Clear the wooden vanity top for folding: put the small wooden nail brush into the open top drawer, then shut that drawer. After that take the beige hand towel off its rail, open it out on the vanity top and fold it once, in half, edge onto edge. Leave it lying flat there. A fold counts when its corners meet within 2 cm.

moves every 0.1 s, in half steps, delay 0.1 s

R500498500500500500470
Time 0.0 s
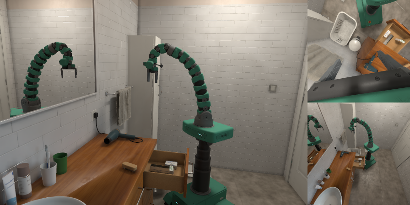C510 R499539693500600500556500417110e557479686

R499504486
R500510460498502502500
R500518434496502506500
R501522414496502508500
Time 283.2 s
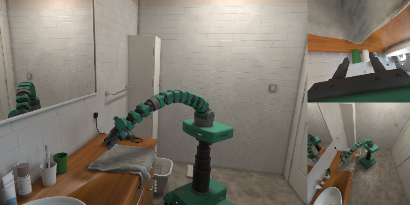C510 R435621532437566458555499416060e517558595

R562478539513512481500
R546486530511510485500
R525492515507506490500
R508496506
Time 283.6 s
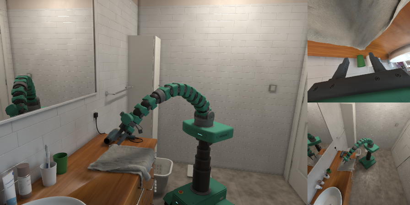C510 R447617539443576469548501412060e526544596

hold
hold
hold
hold
R497502512500492500470
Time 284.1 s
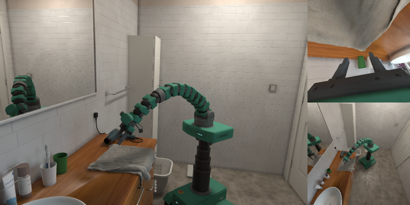C510 R447617540444577470548501412060e526543596

R491510527502486498500
R488514539504480496500
R490518543506476496500
R487518549508476496500
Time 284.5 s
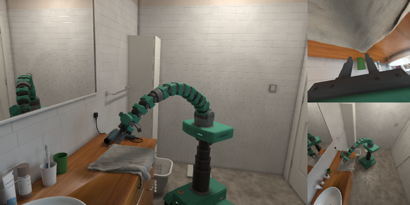C510 R446619544448578466556501417030e522543601

R487520549508474494500
R489520549506474494500
R489518549506474496500
R489518547508474496500
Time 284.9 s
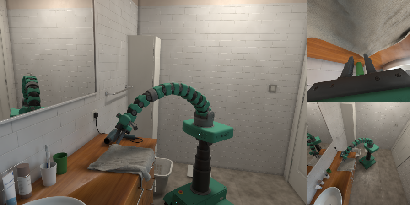C510 R443625556460582460573502431030e514545613

R487520549508476494500
R487520547506476496500
R491522549506474494500
R489518547506474494500
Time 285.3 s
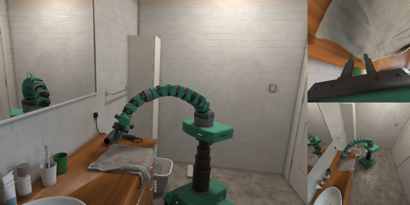C510 R440629565470585457583502445030e508549619

R487514547506476496500
R492516540506480496500
R496510528504486496500
R499504514
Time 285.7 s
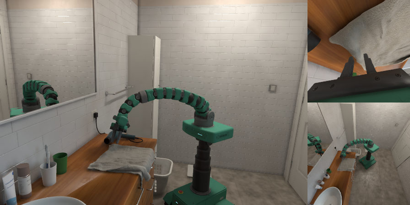C510 R437634575482588456592500462030e501555626

R500498504502498500500
hold
hold
hold
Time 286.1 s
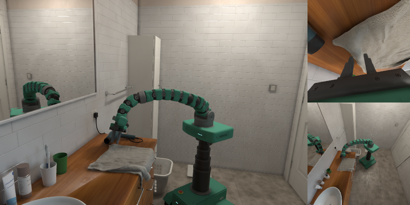C510 R437634576483589457593500464030e501556626

R502502500
R502506500500502500500
R502508500
R502508500502502500500
R502508500
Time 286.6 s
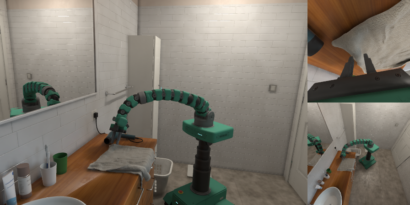C510 R437636576483589457593500463030e501557625

R502508500502502500500
R502508502
R502508500
R502508500500502500500
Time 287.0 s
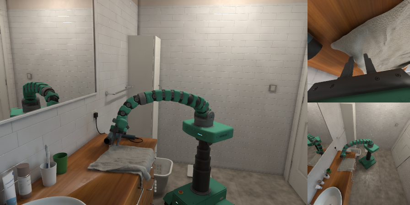C510 R437639576482589459592500462030e501558624

R502510500502502498500
R502510502
R502508502502502500500
R502508500
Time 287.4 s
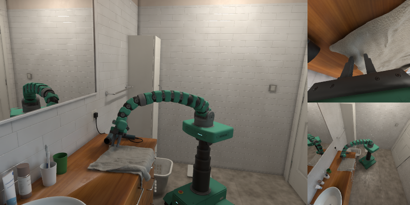C510 R438641576483590460592500461030e501560623

R502508500
R502508502
R502506502
R502508500
